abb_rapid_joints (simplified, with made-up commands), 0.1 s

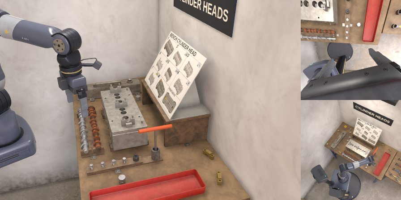R joints 57 17 81 0 82 -56, 283 -340 315, 0 0 -100, 0 -100 0, 110. Torso joints 545. Base. Camera 9 -1146 793, 51 71 -49, 81 -59 -1
MoveAbsJ [56.5,16.9,80.6,0.0,82.5,-56.5], v10, fine, tool0;
g_MoveTo 110.0;
Set_torso [544.7];
Set_base [0.0,0.0,0.0];

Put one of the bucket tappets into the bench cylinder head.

Set_base [36.4,47.3,-3.8];
